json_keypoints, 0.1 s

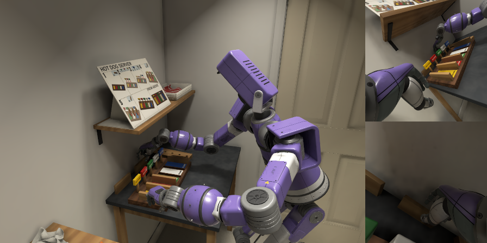R 637 -413 69, 15 -7 -99, 88 -45 17, 6, tips 16 39 124, 21 87 125, 5 33 88, -9 35 61. L 552 100 127, 16 -30 -94, -46 82 -35, 28, tips 14 -25 125, 21 -68 125, 4 -68 125, -13 -69 122. Base. Camera 523 907 792, -9 -94 -34, -99 11 -2
{"right": {"points": [619.2, -404.0, 187.4, 625.6, -407.1, 67.0, 648.3, -418.6, 71.2], "thumb": [15.6, 39.4, 124.2], "index": [21.4, 87.4, 125.1], "middle": [5.1, 32.9, 87.9], "ring": [-9.5, 34.7, 60.9]}, "left": {"points": [532.8, 136.7, 239.7, 541.4, 120.0, 118.8, 563.5, 80.5, 135.5], "thumb": [14.4, -24.9, 124.9], "index": [20.8, -68.1, 125.5], "middle": [3.8, -68.2, 125.4], "ring": [-12.7, -68.9, 122.0]}, "base": [0.0, 0.0, 0.000]}

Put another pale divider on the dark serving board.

{"right": {"points": [620.5, -405.3, 185.4, 628.8, -409.3, 65.3, 648.1, -419.1, 68.9], "thumb": [12.8, 41.9, 123.4], "index": [21.4, 86.9, 125.1], "middle": [5.8, 30.4, 82.9], "ring": [-9.7, 36.1, 60.4]}, "left": {"points": [532.8, 136.5, 239.5, 541.4, 119.7, 118.6, 563.5, 80.2, 135.2], "thumb": [14.4, -25.0, 124.9], "index": [20.7, -68.2, 125.5], "middle": [3.8, -68.3, 125.4]}, "base": [0.0, -0.1, 0.000]}
